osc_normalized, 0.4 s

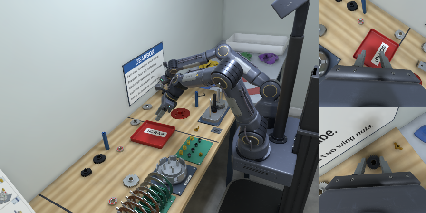R 741 -199 57, 48 -27 -83, -49 -87 0, 41. L 521 257 144, 50 29 -81, 51 -86 0, 42. Base. Camera -96 1165 860, 47 -71 -52, -86 -51 -9

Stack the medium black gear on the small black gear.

[0.000, 0.000, 0.000, 0.000, 0.000, 0.000, 0.25, 0.256, 0.528, -0.101, 0.054, -0.072, 0.147, 0.24, 0.000, 0.000, 0.000]
